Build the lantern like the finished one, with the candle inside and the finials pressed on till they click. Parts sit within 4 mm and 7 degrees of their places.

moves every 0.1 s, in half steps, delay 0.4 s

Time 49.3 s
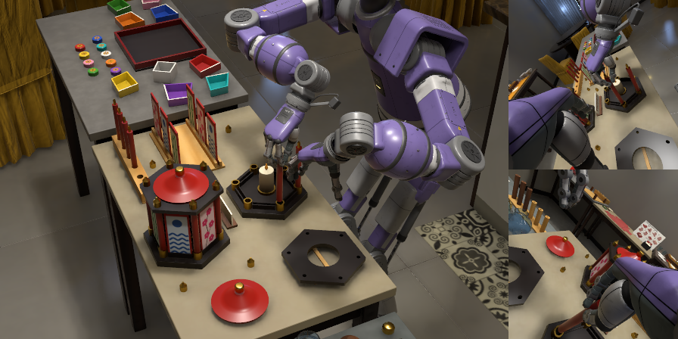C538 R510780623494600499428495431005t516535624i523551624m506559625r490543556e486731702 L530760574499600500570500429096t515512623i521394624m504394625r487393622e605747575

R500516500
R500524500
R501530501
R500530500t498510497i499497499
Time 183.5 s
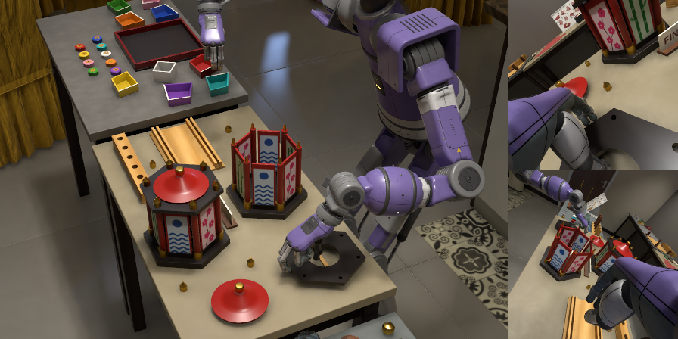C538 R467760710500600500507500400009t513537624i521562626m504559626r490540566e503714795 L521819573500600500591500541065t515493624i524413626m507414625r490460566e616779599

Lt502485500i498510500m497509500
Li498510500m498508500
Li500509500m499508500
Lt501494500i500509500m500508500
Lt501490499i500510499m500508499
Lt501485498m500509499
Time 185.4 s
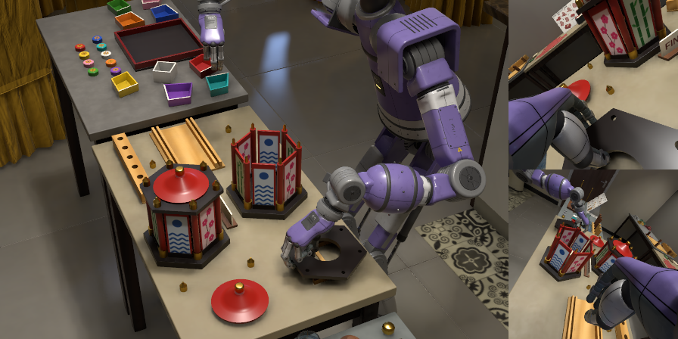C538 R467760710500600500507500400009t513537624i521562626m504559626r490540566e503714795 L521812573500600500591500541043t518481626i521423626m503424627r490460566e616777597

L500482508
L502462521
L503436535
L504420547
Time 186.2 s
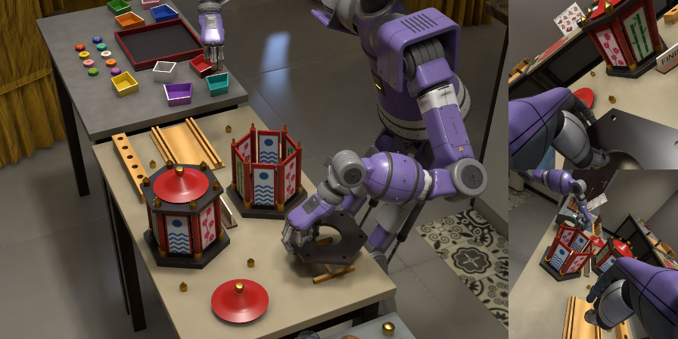C538 R467760710500600500507500400009t513537624i521562626m504559626r490540566e503714795 L522803577500600500591500541043t518481626i521423626m503424627r490460566e616775595

L471432571500502497500
L457444577e398474473
L445460579500502497500e394464474
L438472581e392458483
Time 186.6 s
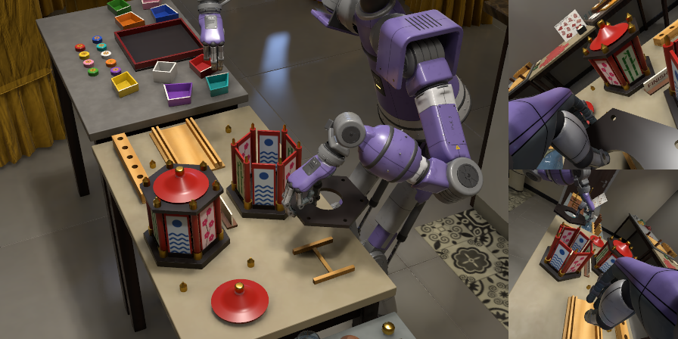C538 R467760710500600500507500400009t513537624i521562626m504559626r490540566e503714795 L522782590501600499591500540043t518481626i521423626m503424627r490460566e606770588

L430484580500504497500e389460494
R500500500 L430488577e394462504
L428488580e394458512
L428488580500502500500e399452519
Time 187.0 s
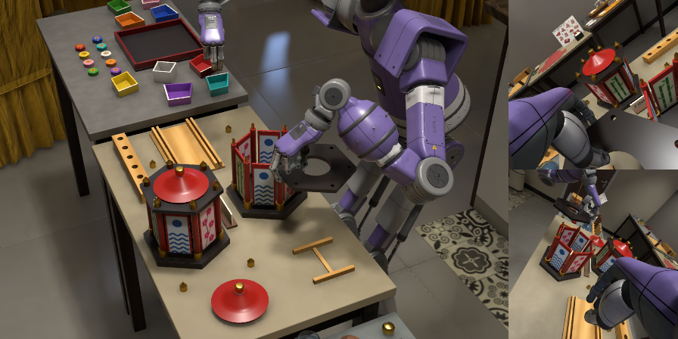C538 R467760710500600500507500400009t513537624i521562626m504559626r490540566e503714795 L512772607502600498592499539043t518481626i521423626m503424627r490460566e583763583

L429492579499504499500e405446525
L437502573e419450527
L457518550501502499500e452474521
L481532521e488504511
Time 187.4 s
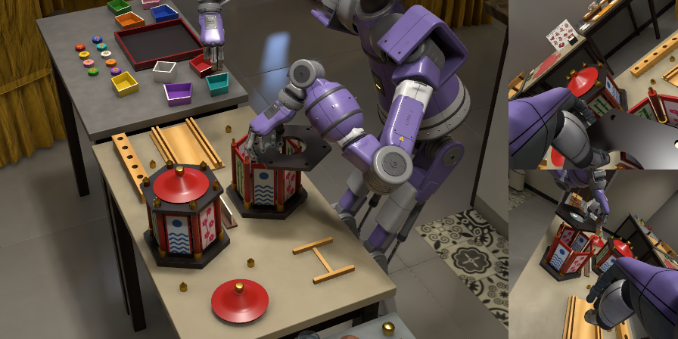C538 R467760710500600500507500400009t513537624i521562626m504559626r490540566e503714795 L499770621503600498592498538043t518481626i521423626m503424627r490460566e566757584

L495524506
hold
hold
hold
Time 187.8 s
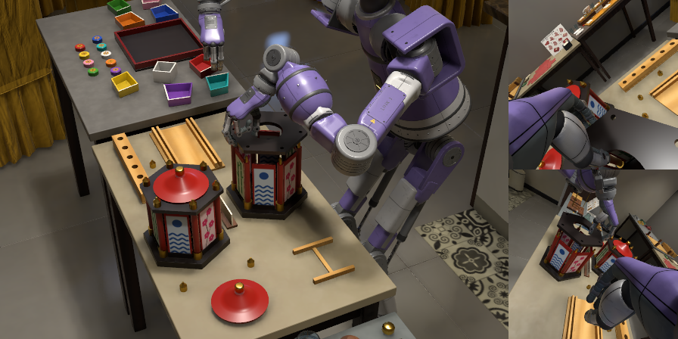C538 R467760710500600500507500400009t513537624i521562626m504559626r490540566e503714795 L486771636505600496593497537043t518481626i521423626m503424627r490460566e550749590

hold
hold
L503504497
L503508497
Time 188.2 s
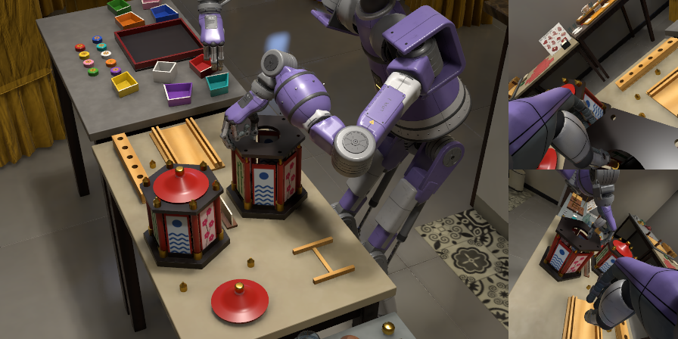C538 R467760710500600500507500400009t513537624i521562626m504559626r490540566e503714795 L486773636505600497593497536043t518481626i521423626m503424627r490460566e550749590

L503508497
L501508499
L500512500
L500518500
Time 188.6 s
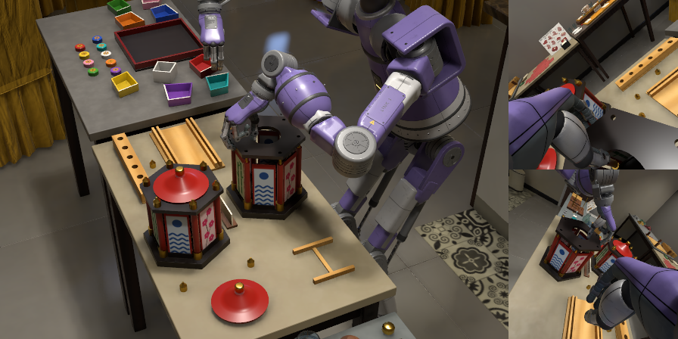C538 R467760710500600500507500400009t513537624i521562626m504559626r490540566e503714795 L486774636504600497593497536043t518481626i521423626m503424627r490460566e550750590

L500520500
L500520500
L500512500
hold
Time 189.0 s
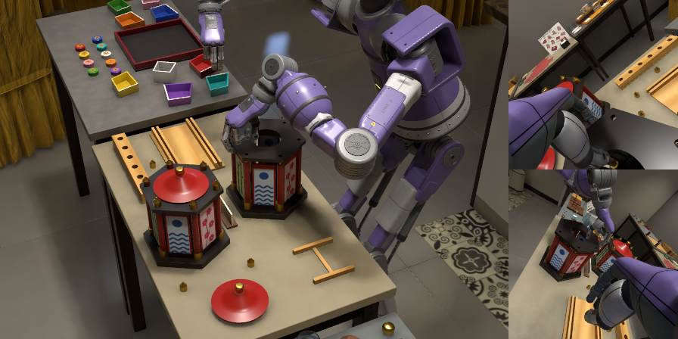C538 R467760710500600500507500400009t513537624i521562626m504559626r490540566e503714795 L486777636504600497593497536043t518481626i521423626m503424627r490460566e552751589

hold
Lt498497499i500507499m500506499
Lt499499500i500502500m500502500
Lt500499500i500499500m500499500
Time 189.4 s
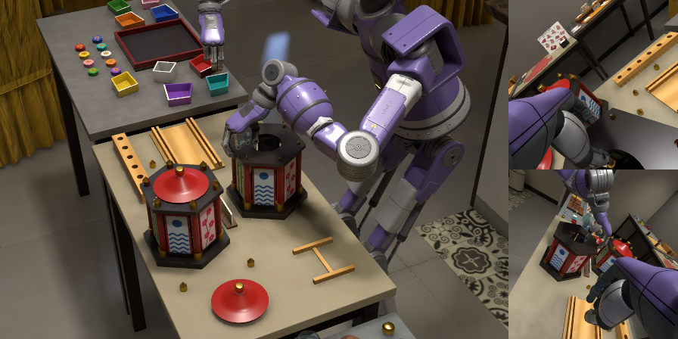C538 R467760710500600500507500400009t513537624i521562626m504559626r490540566e503714795 L486780636504600497593497536043t518481626i521423626m503424627r490460566e552753589

Lt501499500i500497500m500497500
L500502500t501500500i500497500m500497500
Lt500501500i500497500m500497500
Lt499506499i500495500m500495499
Lt498510499i501491500m501492499
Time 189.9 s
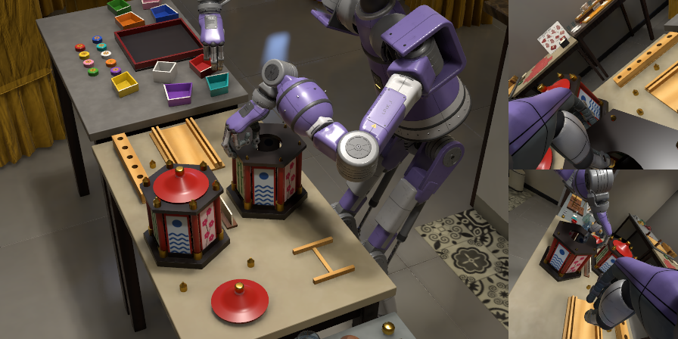C538 R467760710500600500507500400009t513537624i521562626m504559626r490540566e503714795 L486780636505600497593497536046t518484626i521422626m503423627r490460566e552753589

Lt498508499m502494499
Lt498504499i502497499m502497499
L500496500i501502499m502500499
L501478499t499499500
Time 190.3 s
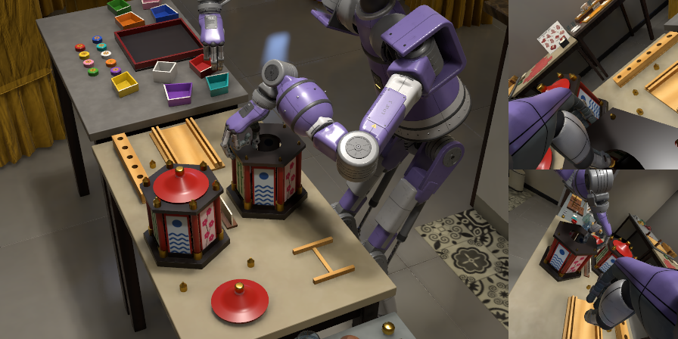C538 R467760710500600500507500400009t513537624i521562626m504559626r490540566e503714795 L486780636505600497593497536051t518485626i521418626m503419627r490460566e552753589

L503460494
L516454471
L531460442500498503500
L541476419e577476448
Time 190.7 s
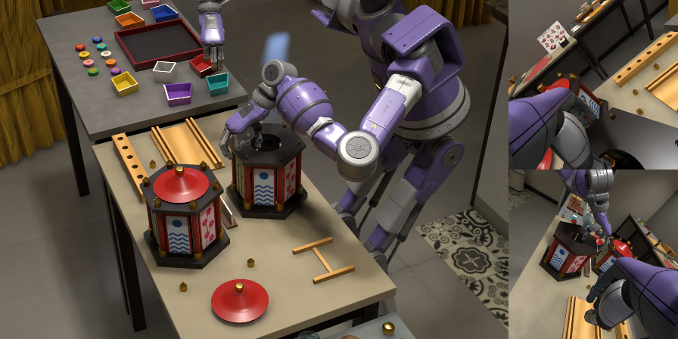C538 R467760710500600500507500400009t513537624i521562626m504559626r490540566e503714795 L486780636505600497593497536064t516493625i523413625m505414625r490460566e552753589

L545496406501498501500e598480445
L539518403501498501500e605486455
L530534404501496501500
L517548410
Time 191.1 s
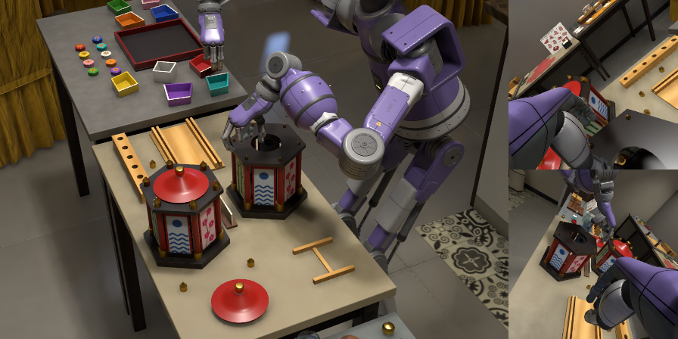C538 R467760710500600500507500400009t513537624i521562626m504559626r490540566e503714795 L490771628503600497593498537063t515492625i523414625m506414625r490460566e560748582

L506564416501498501500
L492574425
L485580433501498501500
L481586437500498503500
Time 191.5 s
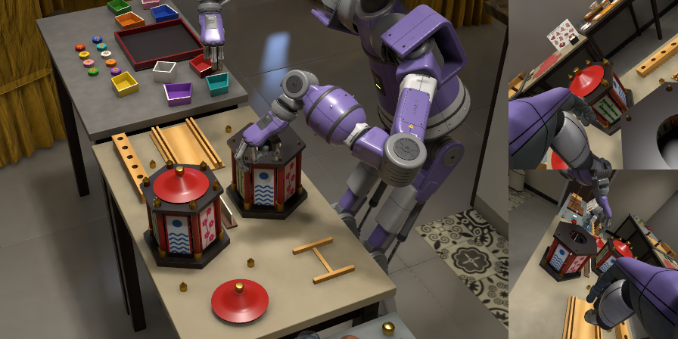C538 R467760710500600500507500400009t513537624i521562626m504559626r490540566e503714795 L497774610502600498592499538063t515492625i523414625m506414625r490460566e577746576

L480588439500498503500
L480584442
L482582443501498501500e493520507
L485566454e492514506
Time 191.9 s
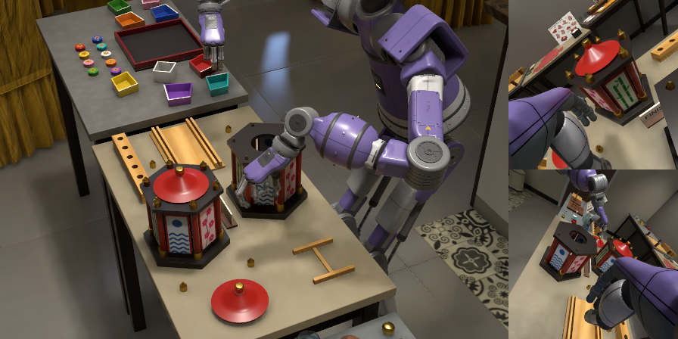C538 R467760710500600500507500400009t513537624i521562626m504559626r490540566e503714795 L496791592502600500592499540063t515492625i523414625m506414625r490460566e589748575

L488546468
L492524485
L498508496499500501500
hold
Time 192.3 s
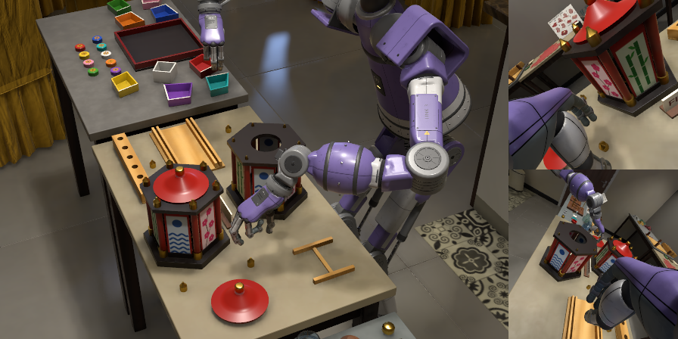C538 R467760710500600500507500400009t513537624i521562626m504559626r490540566e503714795 L493806581501600500591499540063t515492625i523414625m506414625r490460566e589752576

hold
L499518501t500499499i501504500m500503500
L499534501t500493499i501509500m500508500
L499540501t500489500i500513500m500512500
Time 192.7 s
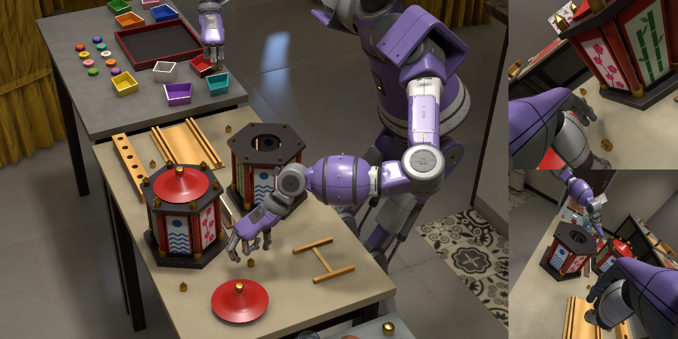C538 R467760710500600500507500400009t513537624i521562626m504559626r490540566e503714795 L491813576500600500591500541063t515492625i523414625m506414625r490460566e588754577

L500536500t500488500i500512500m500512500
L500524500t500491500i500505500m500505500
Lt499498500i500503500m500504500
Lt499498500
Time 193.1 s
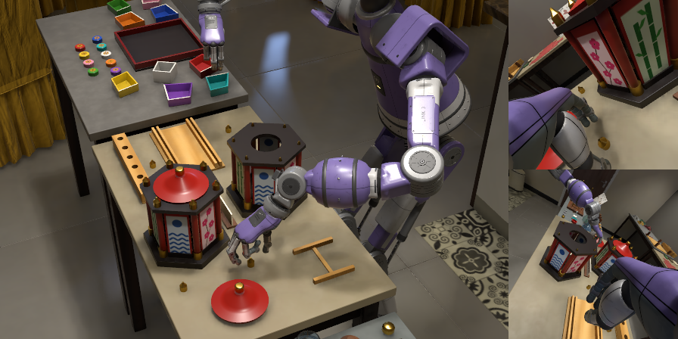C538 R467760710500600500507500400009t513537624i521562626m504559626r490540566e503714795 L491816577500600500591500541057t515490624i524418625m506417625r490460566e587755578

Lt500499500
Lt500499500i500501500m500502500
Lt500496500i500504500m500505500
Lt500496500
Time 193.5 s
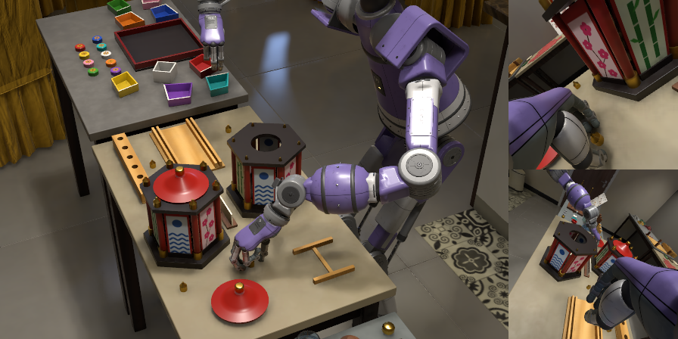C538 R467760710500600500507500400009t513537624i521562626m504559626r490540566e503714795 L491821576500600500591500541035t515478624i524429625m506428625r490460566e587757579

Lt500495500i500504500m500505500
Lt500496500i500504500m500505500
Lt500496500i500504500m500505500
Lt500496500i500504500m500505500
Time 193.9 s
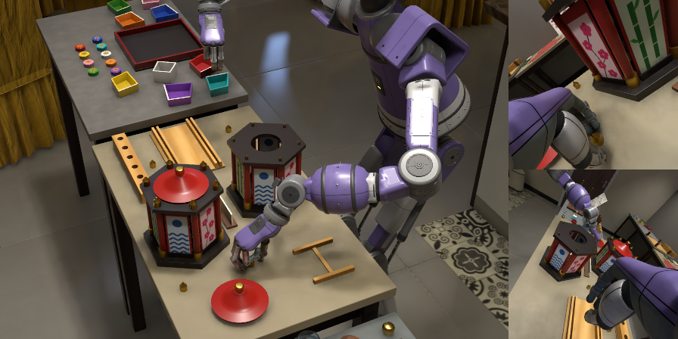C538 R467760710500600500507500400009t513537624i521562626m504559626r490540566e503714795 L491821576500600500591500541027t515475624i524433625m506434625r490460566e587757579

Lt500496500i500504500m500505500
Lt500496500i500504500m500505500
Lt500498500i500505500m500503500
Lt500501500i500505500m500499500
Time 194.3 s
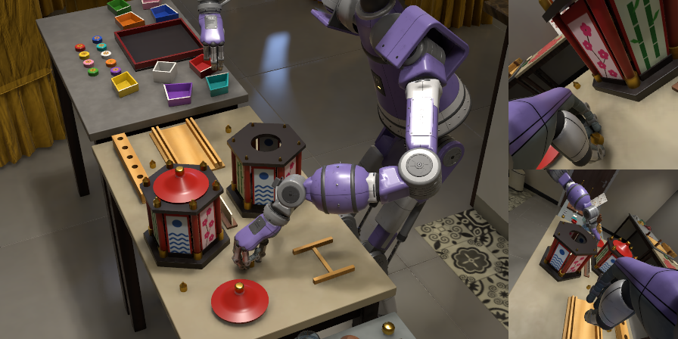C538 R467760710500600500507500400009t513537624i521562626m504559626r490540566e503714795 L491821576500600500591500541017t515470624i524438625m506439625r490460566e587757579

Lt500495499i499501500m500502499
Lt501490497i499501499m500504498r500500497
Lt501493498i499500499m500503499
L500498500r500500497
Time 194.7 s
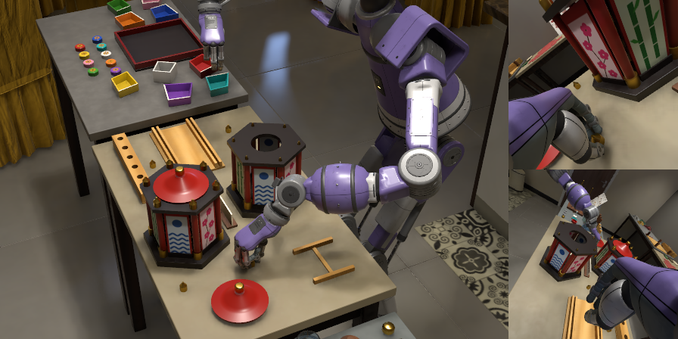C538 R467760710500600500507500400009t513537624i521562626m504559626r490540566e503714795 L491821576500600500591500541013t515470625i524442626m506442626r490460566e587757579

L500478503i500503499m500503499r500500497
L502454507t500494499
L507432525r500499498
L515420546i499503499r500499498
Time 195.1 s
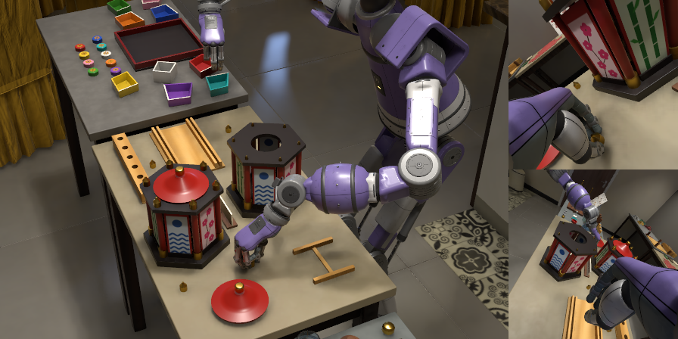C538 R467760710500600500507500400009t513537624i521562626m504559626r490540566e503714795 L491821576500600500591500541011t516468624i523440625m506442626r490460563e587757579

L519412563t500493498m500504498r500499498
L523416570i499504499r500499498e502472489
L524420572t500492498m500505498r500499498
L522420574r500499498
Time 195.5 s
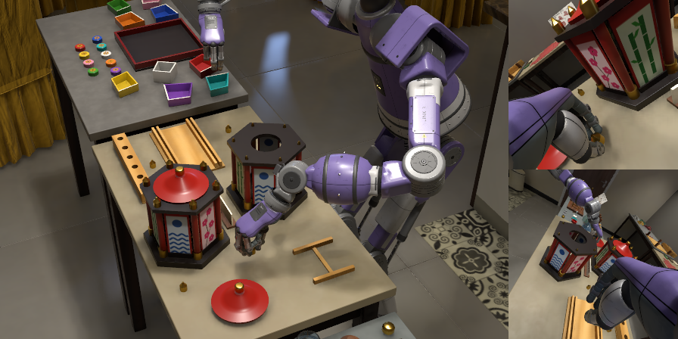C538 R467760710500600500507500400009t513537624i521562626m504559626r490540566e503714795 L492811580500600500591500541011t516467625i524440625m506442626r490459560e588754577

L521420575r500499498
L521420575
L520424580
L514428586
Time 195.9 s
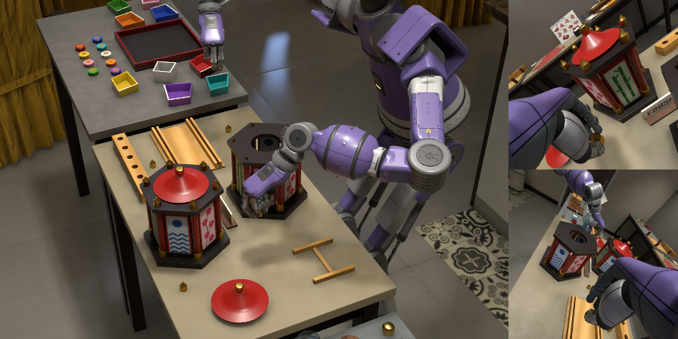C538 R467760710500600500507500400009t513537624i521562626m504559626r490540566e503714795 L497793595500600500591501541011t516467624i524441625m506443625r490458558e589749575

L506438595e412498520
L498450601e397498531
L487468604e390484538
L482480610e386460543
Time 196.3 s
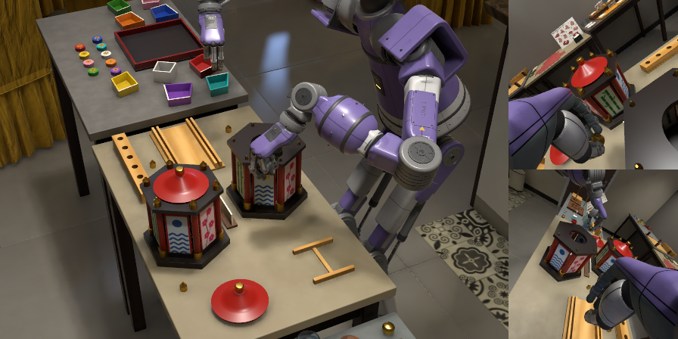C538 R467760710500600500507500400009t513537624i521562626m504559626r490540566e503714795 L501775613499600500591501541011t516468625i524441625m507443625r490457556e579747576

L474490609e391444547
Re500492500 L471498606e398440556
L471502606e406438566
L474508600e420440568
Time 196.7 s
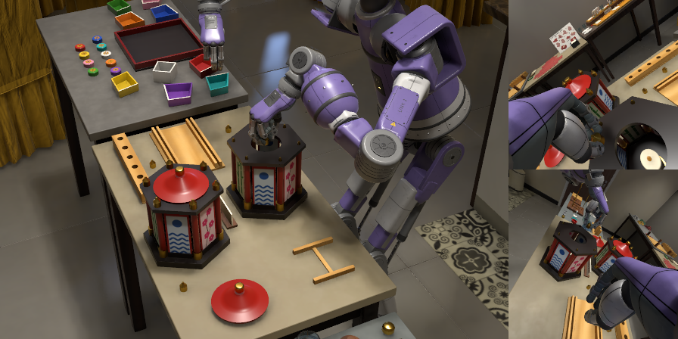C538 R467760710500600500507500400009t513537624i521562626m504559626r490540566e503714795 L499767636500600500591500541011t516468625i524441625m507443625r490457556e557743583

L482524570e449458551
L490536534e479480524
L498528509e496494504
hold
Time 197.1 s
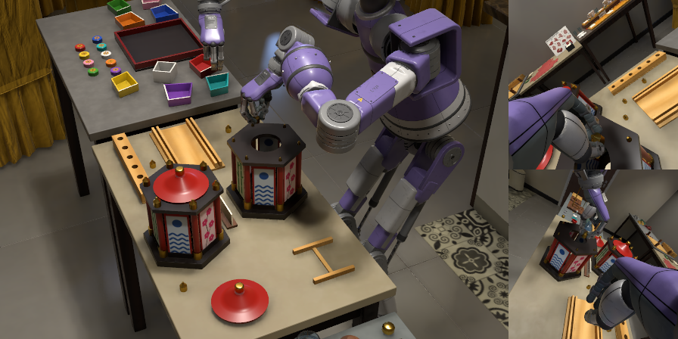C538 R467760710500600500507500400009t513537624i521562626m504559626r490540566e503713795 L494767655500600499591500541011t516468625i524441625m507443625r490457556e541734592

hold
L500500500
L500502500
L500504497
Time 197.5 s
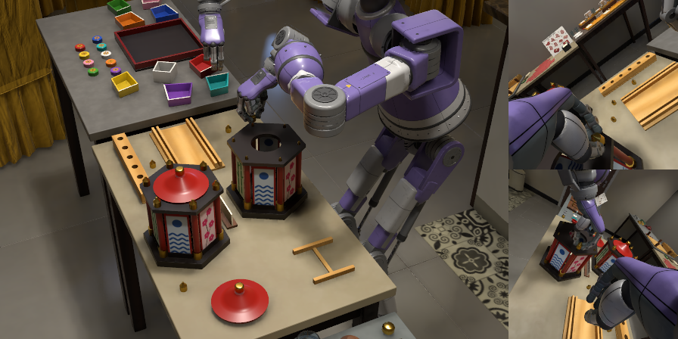C538 R467760710500600500507500400009t513537624i521562626m504559626r490540566e504713795 L492772662500600500591500541011t516468625i524441625m507443625r490457556e534728599

L500510497
L500516497
L500520500
L500514500
hold
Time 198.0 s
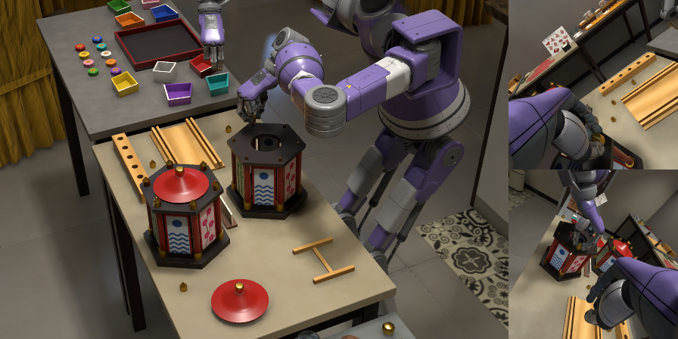C538 R467760710500600500507500400009t513537624i521562626m504559626r490540566e504713795 L492773662500600500591500541011t516468625i524441625m507443625r490457556e534729599

hold
R502520504t502493500i503502500m502505500 Lt500496499i500502499m500502499
R503542508t502487500i503508500m502511500 Lt500501500i500501500m500500501
R506570514 Li500499500m500499500
